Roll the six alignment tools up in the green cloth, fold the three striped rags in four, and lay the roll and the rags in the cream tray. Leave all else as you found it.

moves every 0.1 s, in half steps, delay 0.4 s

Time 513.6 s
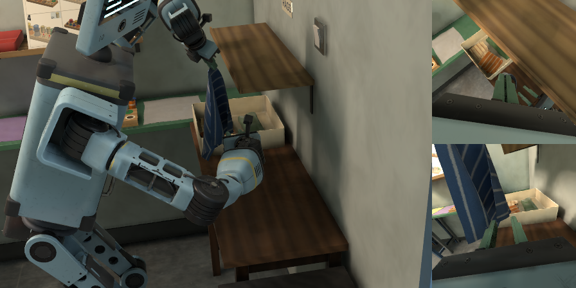C527 R499708675478515597598501522030e478693553 L486657691531580552570518431002e446604736

hold
hold
hold
hold
hold
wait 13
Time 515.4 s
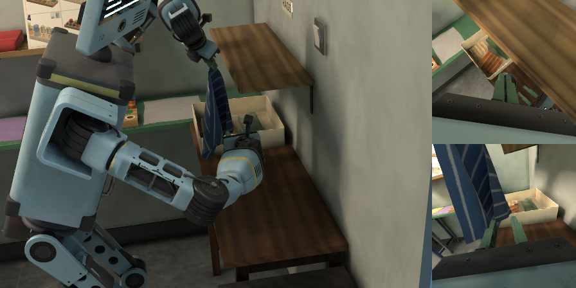C527 R499708675478515597598501522030e478693553 L486657691531580552570518431002e446604736

hold
hold
R496500500502502500503
R492500501502504498507
R490502501500504498500
R490502503500506500500
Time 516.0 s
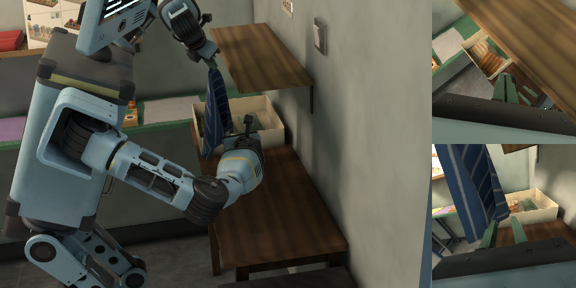C527 R499708675478515597598501522030e478693553 L486657691531580552570518431002e446604736

R493502505502508500500
R493502509502508500500
R494502515502508500500
R496500520502506500500
R498502520502504500500
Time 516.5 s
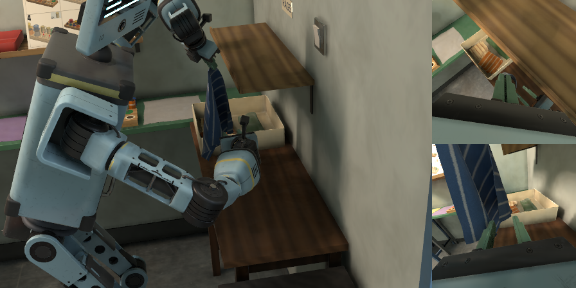C527 R497708676483514598598500517037e477694552 L486657691531580552570518431002e446604736

R498502520
R498502520
R498502520
R500502516
R499500512
